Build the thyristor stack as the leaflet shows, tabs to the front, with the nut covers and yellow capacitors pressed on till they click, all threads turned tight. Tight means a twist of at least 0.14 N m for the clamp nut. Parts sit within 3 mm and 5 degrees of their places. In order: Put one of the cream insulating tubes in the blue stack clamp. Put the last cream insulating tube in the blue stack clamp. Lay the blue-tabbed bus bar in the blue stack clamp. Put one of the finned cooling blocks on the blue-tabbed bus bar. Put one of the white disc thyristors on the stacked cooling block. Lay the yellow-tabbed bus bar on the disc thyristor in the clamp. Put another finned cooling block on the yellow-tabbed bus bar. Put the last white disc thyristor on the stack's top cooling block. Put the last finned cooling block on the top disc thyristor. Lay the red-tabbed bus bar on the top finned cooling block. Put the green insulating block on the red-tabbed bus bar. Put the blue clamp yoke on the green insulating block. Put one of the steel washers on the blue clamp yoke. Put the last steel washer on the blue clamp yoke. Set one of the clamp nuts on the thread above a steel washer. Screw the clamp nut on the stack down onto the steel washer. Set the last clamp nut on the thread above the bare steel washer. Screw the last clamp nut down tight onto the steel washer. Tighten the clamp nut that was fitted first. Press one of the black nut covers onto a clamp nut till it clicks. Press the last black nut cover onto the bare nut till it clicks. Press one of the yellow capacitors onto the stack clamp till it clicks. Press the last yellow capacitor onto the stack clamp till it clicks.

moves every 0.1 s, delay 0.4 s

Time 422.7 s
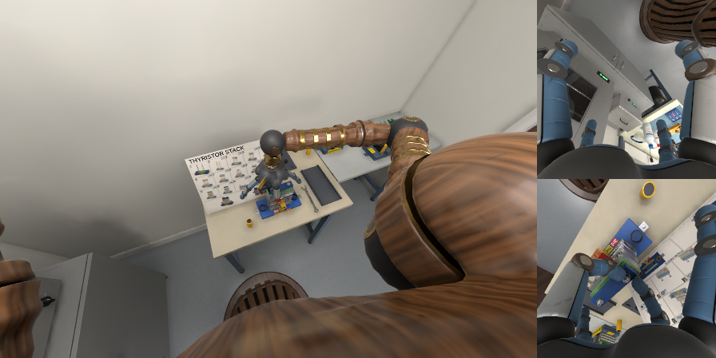C555 R503669355500600500461500592016t500484662i632500668m507520664r367500668e607592359 L370584204500600500593500538196t500610679i610500679m500390679r390500679e382520306 E478555

R500500499500500500500
Rt500499500i514500489m493495498r487500490
Rm493492498
hold
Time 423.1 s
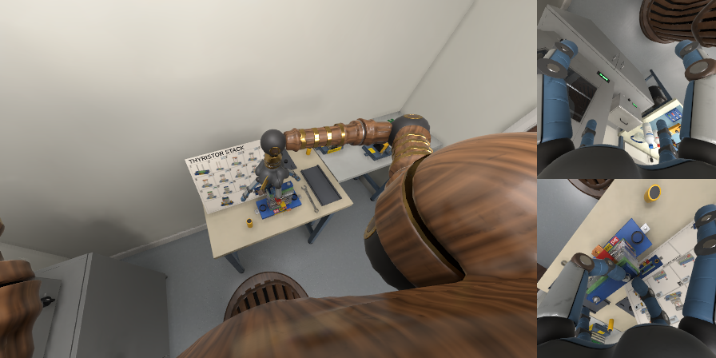C555 R503669355499600500460500591016t500484663i632500668m507520664r367500668e607592359 L370584204500600500593500538196t500610679i610500679m500390679r390500679e382520305 E478555

R501499498t500505497i503500498m499492494r498500498
Rt500513491i497500503m500481484r505500505
Rt500520484i493500505m500471471r508500506
R501499498500501500500t500521482i492500506m500466465r508500506
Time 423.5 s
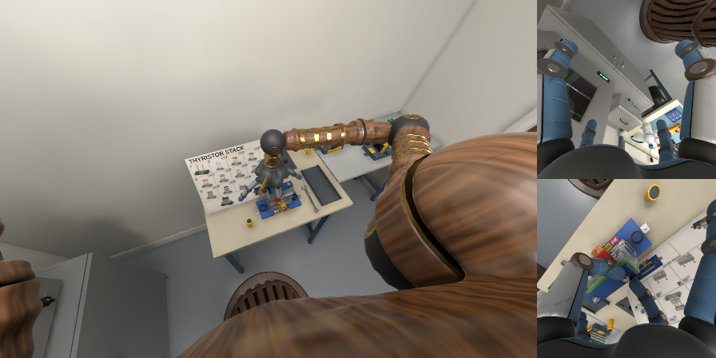C555 R503669355500600500460500591014t500483663i644500659m501517665r356500659e607592359 L370584204500600500593500538196t500610679i610500679m500390679r390500679e382520305 E478555

R501500498500510500500t500522482i492500506m500465464r509500507
R501500498500521500500i492500505m500464464r504500503
R500500498500527500500i492500505r502500501
R500500498500527500500i492500505m498464463e498512497
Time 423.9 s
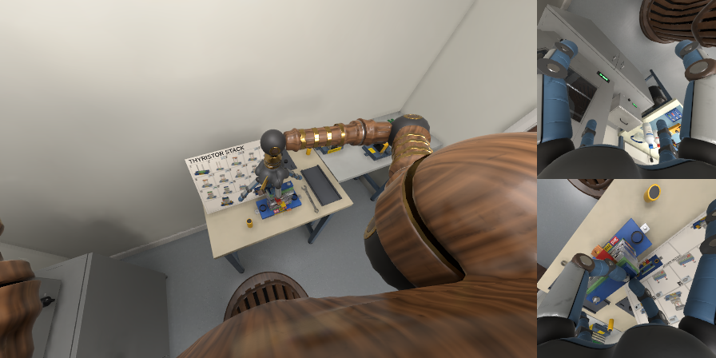C555 R503669355500600500460500592012t500485662i639500663m501518665r365500667e607592359 L370584204500600500593500538196t500610679i610500679m500390679r390500679e382519305 E478555

R499500498500518500500i493500504m495464462
Ri493500504r497500498
Ri494500504m492463462
Ri495500503m491463462r496500497
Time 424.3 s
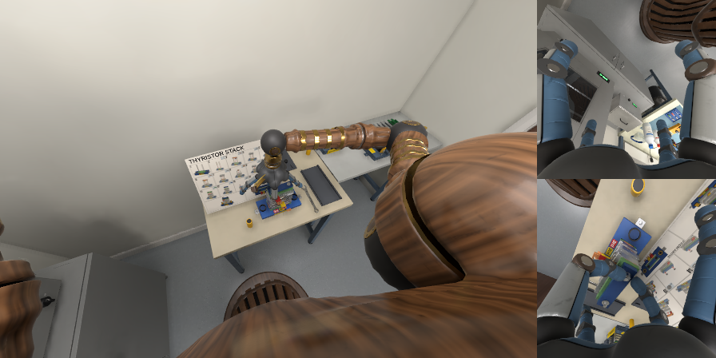C555 R503669355500600500494500600013t500485663i629500669m507518665r373500673e607597357 L370584204500600500593500538196t500610679i610500679m500390679r390500679e382520305 E478555

Ri494500503
R499500499499501500500i494500503
R500499499500500500500
hold
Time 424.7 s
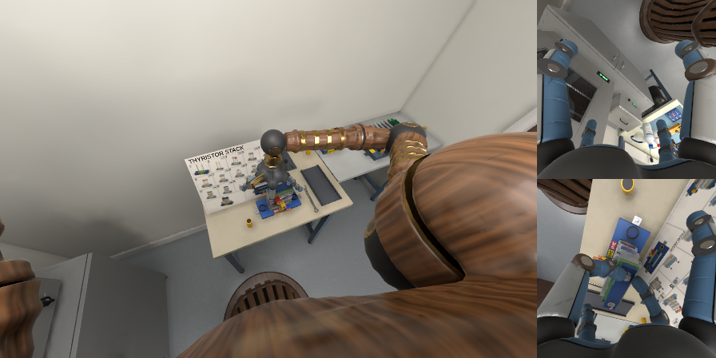C555 R503668355500600501500499600013t500485663i622500674m508518665r375500673e607597357 L370584204500600500593500538196t500610679i610500679m500390679r390500679e382520305 E478555

Rm491463461
hold
R500499499500500500500
Rm490463461
